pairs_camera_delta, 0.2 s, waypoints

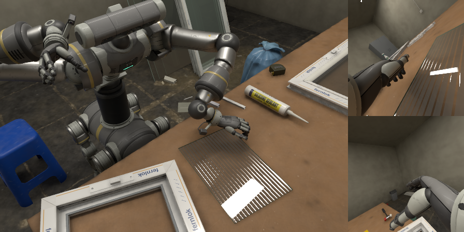R -264 -111 696, 72 67 -21, -49 27 -83, 81, tips 13 -10 103, 18 89 104, 3 90 105, -11 90 102, -24 88 86. L 249 87 1083, 43 71 56, -89 24 39, 0, tips 54 -80 67, 19 -66 88, 4 -65 93, -12 -65 89, -27 -58 77. Camera 1621, -6 -75 -66

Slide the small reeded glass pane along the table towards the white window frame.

R: position x=+1 y=+1 z=+0 rotation rx=+0.1 ry=+0.0 rz=+0.0 | L: position x=+11 y=+27 z=-32 rotation rx=+0.6 ry=+7.1 rz=+6.3 thumb thumb_x=+0 thumb_y=-1 thumb_z=+0 index index_x=+0 index_y=-1 index_z=+0 middle middle_x=+0 middle_y=-5 middle_z=+0 ring ring_x=+0 ring_y=+1 ring_z=+0 little little_x=+0 little_y=+0 little_z=+0
